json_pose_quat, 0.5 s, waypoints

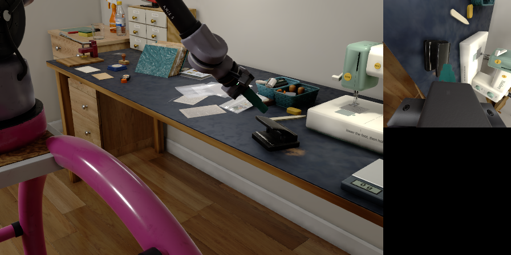R 267 -824 115, -25 -66 -71, -24 -66 71, 0. Camera -449 32 510, 71 -59 -38, -64 -77 0
{"arm": {"position": [0.267, -0.824, 0.115], "rotation": [0.376, 0.909, -0.163, -0.069], "gripper": 0.000}}

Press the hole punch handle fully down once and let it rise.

{"arm": {"position": [0.288, -0.769, 0.164], "gripper": 0.040}}
